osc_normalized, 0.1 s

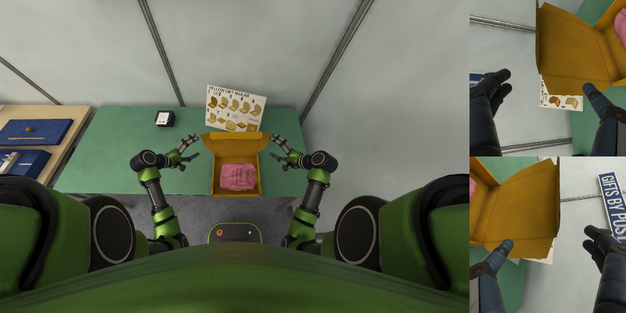R 494 -186 344, 67 71 -20, 18 10 98, 104, tips 0 -61 146, 12 60 147, -12 60 147. L 495 190 344, 66 -73 -20, -18 10 -98, 105, tips 0 61 146, 12 -61 147, -12 -61 147. Base. Head 0 62. Camera 97 0 993, 47 0 -88, 0 -100 0

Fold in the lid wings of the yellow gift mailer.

[0.048, -0.022, -0.022, 0.063, 0.036, -0.018, -0.58, 0.000, 0.016, 0.001, 0.000, 0.000, 0.000, 0.000, -0.011, 0.001, 0.025, 0.018, -0.024, -0.062, 0.037, 0.018, -0.55, 0.000, -0.026, 0.007, 0.000, 0.016, 0.007, 0.000, 0.014, 0.007, 0.000, 0.000, 0.000, 0.000, 0.000]
